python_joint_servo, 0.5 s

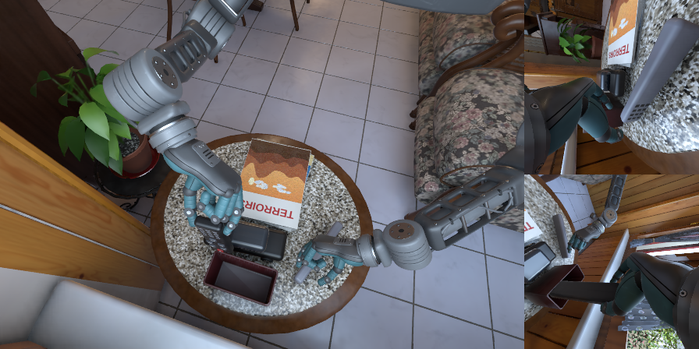R joints 26 35 -11 99 72 -71 -89, 613 -244 737, 65 6 -76, -6 100 2, 27, tips 15 17 125, 16 73 125, 7 45 63, -11 44 56. L joints 42 18 -68 65 92 -29 -113, 595 -38 498, 66 -26 -71, 36 93 0, 31, tips 15 -15 124, 15 -78 125, 6 -43 74, -10 -40 66. Torso joints 275. Base. Camera 703 -138 1135, -44 -12 -89, -30 95 2
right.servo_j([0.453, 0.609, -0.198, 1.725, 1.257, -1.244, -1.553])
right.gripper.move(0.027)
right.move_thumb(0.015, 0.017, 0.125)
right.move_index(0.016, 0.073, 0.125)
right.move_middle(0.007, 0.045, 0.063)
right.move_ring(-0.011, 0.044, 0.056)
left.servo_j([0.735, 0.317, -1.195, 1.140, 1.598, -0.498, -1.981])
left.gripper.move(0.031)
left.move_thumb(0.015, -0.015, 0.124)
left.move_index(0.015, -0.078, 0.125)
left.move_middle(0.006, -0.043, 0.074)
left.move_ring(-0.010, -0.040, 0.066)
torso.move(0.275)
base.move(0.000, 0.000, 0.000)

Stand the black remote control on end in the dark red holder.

right.servo_j([0.541, 0.493, -0.294, 1.433, 1.244, -1.163, -1.711])
right.gripper.move(0.012)
right.move_thumb(0.014, 0.028, 0.123)
right.move_index(0.016, 0.064, 0.124)
right.move_middle(0.007, 0.044, 0.063)
right.move_ring(-0.011, 0.043, 0.056)
left.servo_j([0.700, 0.195, -1.122, 0.932, 1.695, -0.528, -2.209])
left.gripper.move(0.027)
left.move_thumb(0.015, -0.017, 0.124)
left.move_index(0.015, -0.075, 0.125)
